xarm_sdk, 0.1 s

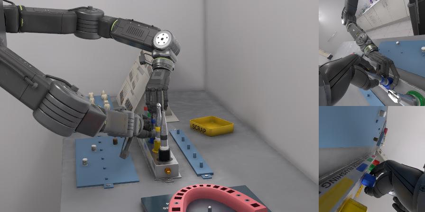R 541 7 56, 86 31 -41, -34 94 0, 28, tips 12 22 104, 19 63 105, 5 61 106, -8 34 48, -18 34 44. L 540 7 133, 0 0 -100, 46 89 0, 11, tips 12 -25 105, 18 -51 106, 3 -46 106, -10 -44 102, -24 -47 92. Base. Camera 329 -1433 514, 15 96 -25, 99 -16 -3
right.set_servo_cartesian([541.4, 6.6, 55.9, 179.7, 65.6, -160.3])
right.set_gripper_position(292)
right.move_thumb(11.7, 21.5, 104.3)
right.move_index(19.4, 62.8, 105.0)
right.move_middle(4.5, 60.8, 105.6)
right.move_ring(-8.1, 34.3, 47.8)
right.move_little(-18.0, 33.8, 43.7)
left.set_servo_cartesian([540.5, 6.9, 132.7, 179.8, 0.1, 152.3])
left.set_gripper_position(115)
left.move_thumb(12.2, -24.8, 104.6)
left.move_index(18.2, -50.7, 105.6)
left.move_middle(3.0, -46.0, 105.8)
left.move_ring(-10.5, -44.3, 102.5)
left.move_little(-23.6, -46.9, 92.0)
base.move(0.0, 0.0, 0.0)

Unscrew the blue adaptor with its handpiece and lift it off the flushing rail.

right.set_servo_cartesian([540.7, 6.8, 56.2, 179.6, 65.5, -167.4])
right.set_gripper_position(325)
right.move_thumb(11.7, 21.0, 104.3)
right.move_index(19.3, 64.9, 105.0)
right.move_middle(4.5, 63.8, 105.6)
right.move_ring(-8.2, 34.4, 47.6)
right.move_little(-17.7, 33.8, 43.7)
left.set_servo_cartesian([540.6, 7.5, 133.1, 179.7, 0.1, 180.8])
left.set_gripper_position(0)
left.move_thumb(13.2, -33.8, 102.6)
left.move_index(17.2, -45.7, 104.6)
left.move_middle(3.1, -45.7, 105.4)
left.move_ring(-10.5, -43.3, 102.5)
left.move_little(-23.4, -44.1, 91.9)
base.move(0.1, 0.0, 0.0)
